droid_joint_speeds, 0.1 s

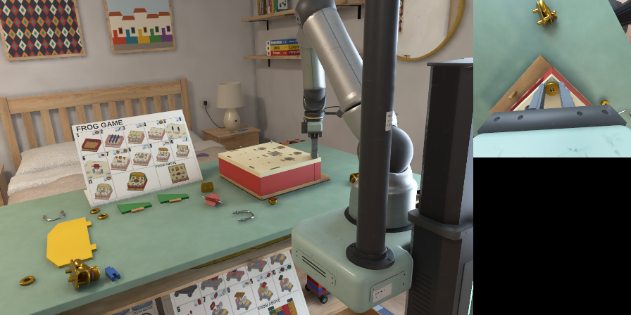R joints -11 30 -38 113 26 45 86, 477 -158 115, 0 0 -100, -79 62 0, 27. Torso joints 503. Base. Camera -510 645 502, 86 -43 -29, -46 -88 -7

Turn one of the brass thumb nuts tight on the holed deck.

[-0.17, 0.07, -0.22, 0.00, 0.18, 0.05, 0.82, 0.87, 0.000, 0.000, 0.000, 0.00]
